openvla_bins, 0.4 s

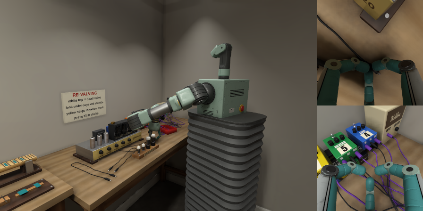R 70 61 1667, -22 38 90, 88 47 2, 20, tips 0 -18 132, 16 9 132, -15 9 133. L -46 262 1279, -12 96 26, -55 -28 78, 7, tips 0 13 133, 10 -5 127, -7 -8 131. Base. Camera 482, 1 -98 -17

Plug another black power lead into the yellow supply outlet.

128 128 128 128 128 128 36 128 128 128 128 128 128 128 128 128 152 121 165 128 115 126 0 128 127 128 128 128 128 127 129 128 128 128 128
